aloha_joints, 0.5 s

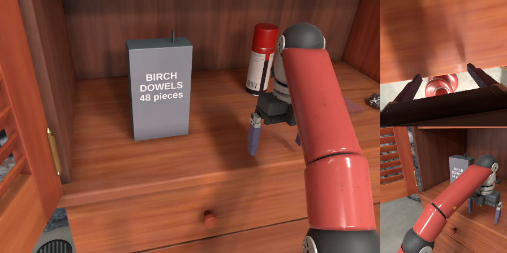R joints 16 28 0 36 0 115 -16, 550 -137 36, 0 0 -100, 0 -100 0, 110. Torso joints 102. Camera 79 243 454, 78 -29 -56, -32 -95 4
[0.274, 0.492, 0.000, 0.634, 0.000, 2.011, -0.274, 1.00, 0.102]

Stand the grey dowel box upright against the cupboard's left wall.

[0.368, 0.461, 0.085, 0.645, 0.192, 1.875, -0.370, 1.00, 0.102]
